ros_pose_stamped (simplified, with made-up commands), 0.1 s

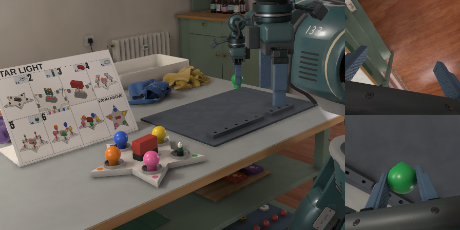R 214 -545 122, 1 5 -100, -3 -100 -5, 40. L 268 318 329, 0 0 -100, 0 100 0, 110. Base. Camera 437 1125 562, 1 -95 -32, -100 1 -5
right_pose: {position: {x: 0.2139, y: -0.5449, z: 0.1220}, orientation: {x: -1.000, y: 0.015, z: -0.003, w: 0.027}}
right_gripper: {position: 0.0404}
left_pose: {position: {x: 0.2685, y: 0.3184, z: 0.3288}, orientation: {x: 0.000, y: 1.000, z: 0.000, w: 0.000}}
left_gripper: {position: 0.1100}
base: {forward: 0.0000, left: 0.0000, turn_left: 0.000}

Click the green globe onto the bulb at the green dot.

right_pose: {position: {x: 0.2396, y: -0.4953, z: 0.1217}, orientation: {x: -0.999, y: 0.015, z: -0.003, w: 0.036}}
right_gripper: {position: 0.0307}
left_pose: {position: {x: 0.2685, y: 0.3183, z: 0.3290}, orientation: {x: 0.000, y: 1.000, z: 0.000, w: 0.000}}
base: {forward: -0.0001, left: 0.0000, turn_left: 0.000}
